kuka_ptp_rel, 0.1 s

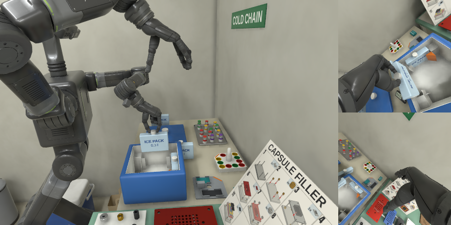R joints 4 132 31 105 121 -73 33, 378 -302 529, 0 0 -100, 100 0 0, 96, tips 15 -12 123, 21 106 124, 4 106 125, -13 107 122, -28 104 102. L joints 91 6 -89 118 55 -99 96, 347 -80 218, 0 4 -100, -98 21 1, 10, tips 15 -28 124, 15 -61 125, 7 -45 63, -10 -43 55, -22 -42 51. Torso joints 328. Base. Camera 235 -920 628, 20 91 -36, 97 -24 -6

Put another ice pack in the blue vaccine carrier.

L: PTP_REL {A1 -0.47, A2 -0.24, A3 -0.88, A4 -0.11, A5 -0.87, A6 0.05, A7 0.25}
L: GRIP(0.0)
